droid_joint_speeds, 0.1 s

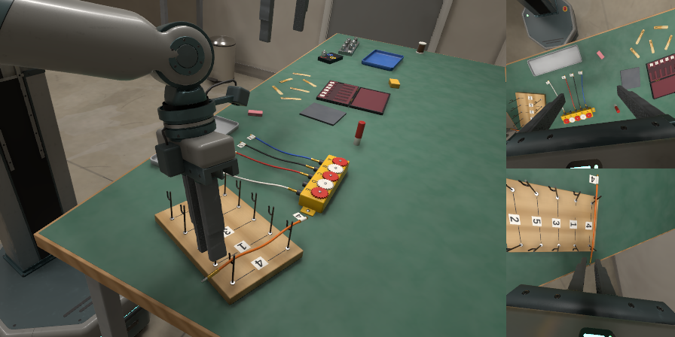R joints 96 18 -107 78 -98 73 -10, 767 -97 951, 29 -8 -95, 91 -29 30, 20. L joints 110 60 -94 105 103 -100 46, 556 377 1122, 0 0 -100, 0 100 0, 128. Torso joints 718. Camera 1014 -377 1344, -46 68 -57, 80 60 7

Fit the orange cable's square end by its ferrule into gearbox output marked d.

[-0.11, -0.04, -0.03, -0.12, -0.06, -0.09, -0.04, 0.84, 0.00, 0.00, 0.00, 0.00, 0.00, 0.00, 0.00, 0.00, 0.000]
